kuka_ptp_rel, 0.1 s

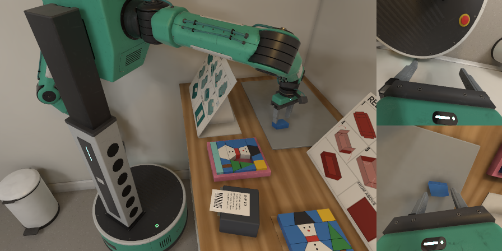R joints 91 97 -124 99 -96 58 123, 349 -648 918, -1 0 -100, -88 48 1, 59. L joints -27 15 -27 67 1 -37 69, 85 241 467, -1 0 -100, -64 76 0, 110. Torso joints 781. Base. Camera -564 -813 1593, 63 45 -63, 55 -83 -5

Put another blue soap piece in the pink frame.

R: PTP_REL {A1 -0.39, A2 -0.42, A3 -0.36, A4 -0.36, A5 0.13, A6 -0.79, A7 0.05}
